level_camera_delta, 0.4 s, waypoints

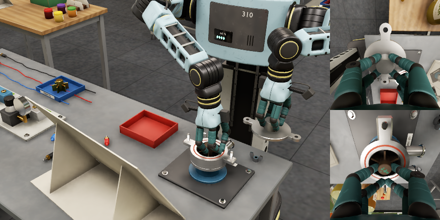R 129 653 858, 14 98 -10, 60 0 80, 19, tips 18 -18 131, 19 18 131, -19 7 128, -19 -7 128. L 279 577 869, 0 100 0, -60 0 -80, 13, tips 19 14 129, 19 -15 130, -19 -14 129, -19 14 129. Base. Camera 756, -1 52 85, 100 1 0

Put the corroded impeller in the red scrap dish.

R500499500500500500484t500528486i500460474m500471480r500529479 L500498500500500500487t499478489i502538473m502536474r502463474 B500500500
